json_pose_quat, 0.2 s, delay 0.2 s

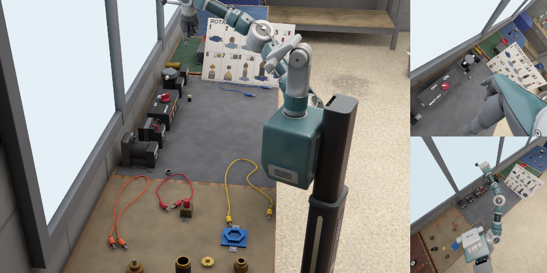R 648 -295 362, -15 23 -96, 52 -81 -27, 72, tips 16 -12 123, 16 106 124, 6 44 74, -10 40 67, -21 39 59. Base. Camera -424 1411 1128, 43 -74 -52, -87 -50 0
{"arm": {"position": [0.648, -0.295, 0.362], "rotation": [0.131, -0.950, -0.280, 0.041], "gripper": 0.072, "thumb": [0.016, -0.012, 0.123], "index": [0.016, 0.106, 0.124], "middle": [0.006, 0.044, 0.074], "ring": [-0.010, 0.040, 0.067], "little": [-0.021, 0.039, 0.059]}, "base": [0.000, 0.000, 0.000]}

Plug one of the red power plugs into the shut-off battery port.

{"arm": {"thumb": [0.016, -0.012, 0.124], "index": [0.015, 0.106, 0.124], "middle": [0.006, 0.044, 0.075]}, "base": [-0.027, 0.062, 0.048]}
